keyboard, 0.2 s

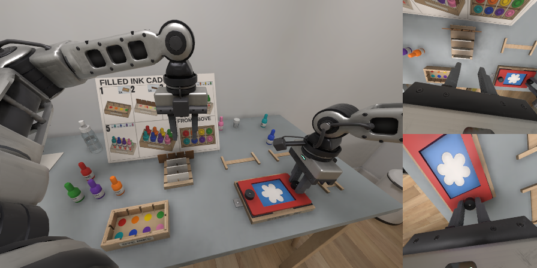R 273 357 254, 0 100 0, 1 0 100, 25. L -44 224 311, -1 100 0, 100 1 4, 40. Base. Head 29 35. Camera 396, 0 58 82, 100 0 0

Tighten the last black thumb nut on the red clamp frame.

R> e19 z11
